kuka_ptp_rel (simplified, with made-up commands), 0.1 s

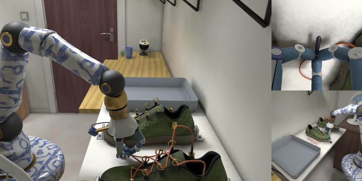R joints -4 14 -14 102 11 55 -93, 524 -36 1099, 19 7 -98, 17 98 10, 3, tips 0 -11 131, 9 6 131, -6 4 131. Torso joints 572. Base. Camera 642 -643 1567, -15 92 -37, 99 17 1

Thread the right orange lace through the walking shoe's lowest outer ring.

PTP_REL {A1 -0.15, A2 -0.12, A3 -0.09, A4 0.08, A5 -0.13, A6 -0.06, A7 0.63}
GRIP(1.0)
